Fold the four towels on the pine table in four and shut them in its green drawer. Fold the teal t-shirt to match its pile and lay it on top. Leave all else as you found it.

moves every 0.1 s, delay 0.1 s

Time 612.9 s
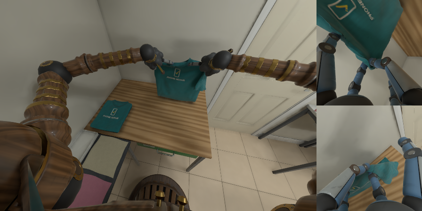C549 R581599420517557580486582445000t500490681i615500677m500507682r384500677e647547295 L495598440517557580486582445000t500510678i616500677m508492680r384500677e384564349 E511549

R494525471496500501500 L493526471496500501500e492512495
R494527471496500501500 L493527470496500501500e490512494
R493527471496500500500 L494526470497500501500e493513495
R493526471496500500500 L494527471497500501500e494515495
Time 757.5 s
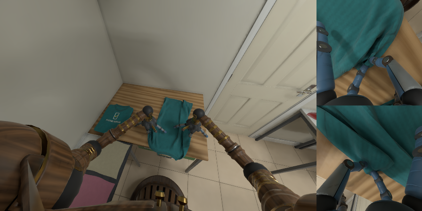C549 R570722360500600500532500595020t500480679i646500657m500520679r357500660e618651268 L479722368500600500476500403011t500514680i644500659m500484680r354500657e399658300 E511549

Lm500504499
Lt500499499
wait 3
Rt500506500m500496500
hold
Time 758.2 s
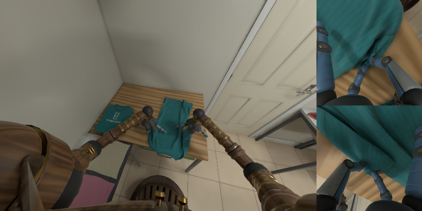C549 R570722360500600500532500595020t500480679i646500657m500520679r357500660e618651268 L479722368500600500476500403006t500513679i644500659m500487679r354500657e399658300 E511549

Rt500506500m500496500
Rt500504499m500496499
Rm500496499
Rm500496499
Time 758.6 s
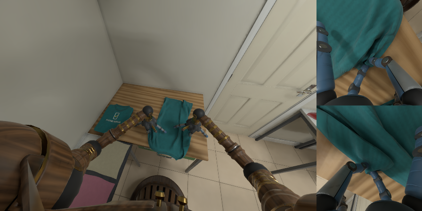C549 R570722360500600500532500595009t500486680i646500657m500515678r357500660e618651268 L479722368500600500476500403006t500513679i644500659m500487679r354500657e399658300 E511549

Rm500496500
Rm500497500
Rm500499501
hold
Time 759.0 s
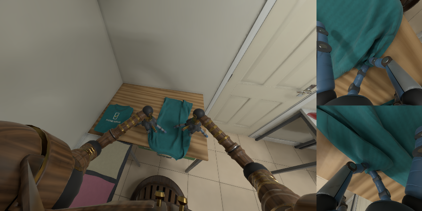C549 R570722360500600500532500595007t500487679i646500657m500513679r357500660e618651268 L479722368500600500476500403006t500513679i644500659m500487679r354500657e399658300 E511549

hold
hold
Lt500488494m500509495
hold
Lm500509495
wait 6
Rt500512494m500491495
hold
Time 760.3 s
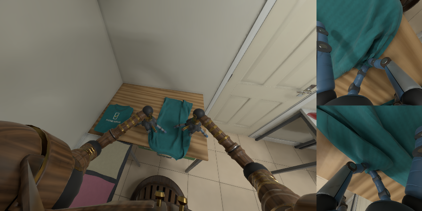C549 R570722360500600500532500595006t500487679i646500657m500513679r357500660e618651268 L479722368500600500476500403001t500509678i644500659m500488678r354500657e399658300 E511549

hold
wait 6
R501499498 L498498500
R503496498 L496495500
R505493497e505496501 L495493500
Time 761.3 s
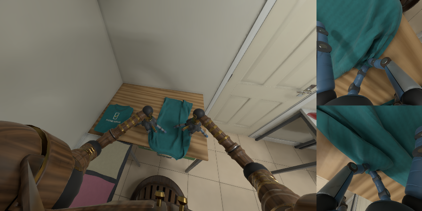C549 R570722360500600500532500595003t500490678i646500657m500512679r357500660e619651267 L478722369500600500476500403001t500509678i644500659m500488678r354500657e399657300 E511549

R506491497t500509495e506495500 L494491500
R506490497e505496500 L493490501
R506490497e505497500 L493490501
R507490497 L493491501
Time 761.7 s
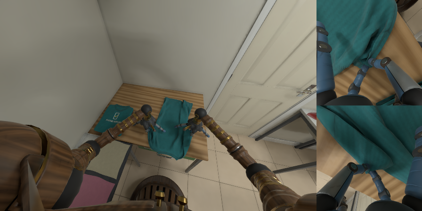C549 R573718359500600500532500595003t500490678i646500657m500513679r357500660e621650266 L475718369500600500477500403001t500509678i644500659m500488678r354500657e397657300 E511549

R507490497 L493491501e494495505
R506490497 L493490500
R505491497 L493490500
R504493497 L494492500
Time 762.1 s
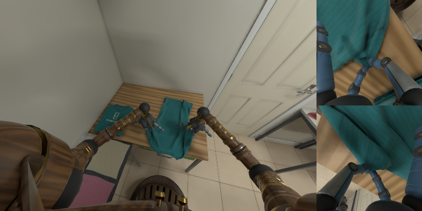C549 R576714358500600500532500595003t500490678i646500657m500513679r357500660e623649265 L473714369500600500476500403001t500509678i644500659m500488678r354500657e394655301 E511549

R503494497 L496495500
R502497498 L498497500
R501499499
hold
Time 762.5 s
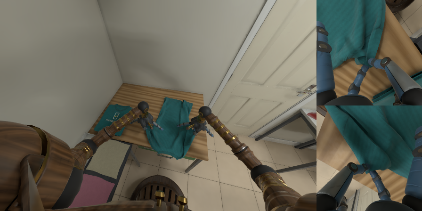C549 R577712358500600500532500595003t500490678i646500657m500513679r357500660e624649265 L471712370500600500477500403001t500509678i644500659m500488678r354500657e393654301 E511549

hold
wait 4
R502499497 L497499498
R504499495 L494499497
R507498493 L492499496
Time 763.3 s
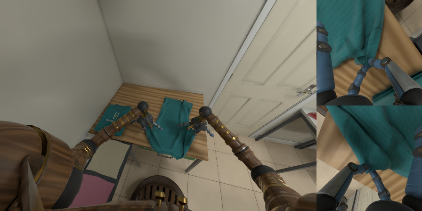C549 R578712357500600500532500595003t500490678i646500657m500513679r357500660e624649263 L470712369500600500477500403001t500509678i644500659m500488678r354500657e392654300 E511549

R508498492 L490498495
R509498491 L488498494
R509498491 L488499494
R510498491 L488499495
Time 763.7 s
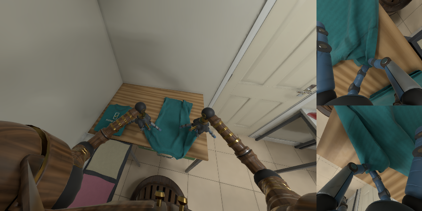C549 R582711353500600500532500595003t500490678i646500657m500513679r357500660e626649259 L465712368500600501476501403001t500509678i644500659m500488678r354500657e389655296 E511549

R510499491 L488499495
R509499491e506497492 L489499494
R509499490 L489499494
R509499490 L489500494
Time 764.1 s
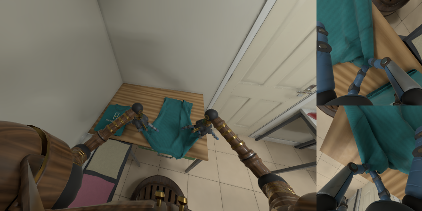C549 R586712350500600500532500595003t500490678i646500657m500513679r357500660e629649254 L460712366500600501476501403001t500509678i644500659m500488678r354500657e386654293 E511549

R509500490 L490500494
R509500490 L490500494
R509500490 L489501493
R509500490 L489501493
